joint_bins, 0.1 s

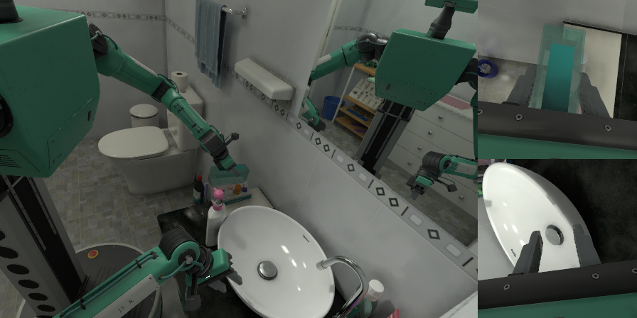R joints 9 32 -31 115 10 -71 123, 558 -219 184, 62 5 -78, -77 -12 -62, 40. L joints 33 47 -63 105 15 -75 84, 581 307 144, 52 24 -82, 42 -91 1, 52. Torso joints 738. Base. Camera 487 -559 852, 10 80 -60, 99 -3 13

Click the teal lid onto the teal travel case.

128 128 128 128 128 128 128 92 129 127 127 131 121 124 130 101 128 128 128 128
